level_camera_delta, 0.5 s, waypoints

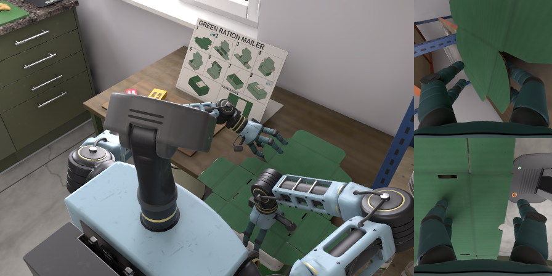R 175 946 636, 7 99 8, -65 11 -75, 112, tips 19 -67 131, 19 66 131, -19 66 131, -19 -68 131. L 239 897 922, 82 49 -31, -34 84 43, 63, tips 19 40 131, 19 -40 131, -19 -39 131, -19 40 131. Base. Camera 1815, 1 68 74, 100 -1 0

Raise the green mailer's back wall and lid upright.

R500510499503500498500t500502501i500500500m500499500r500503501 L467462479530553462501t500500500i500499500m500500500r500499500 B500500500
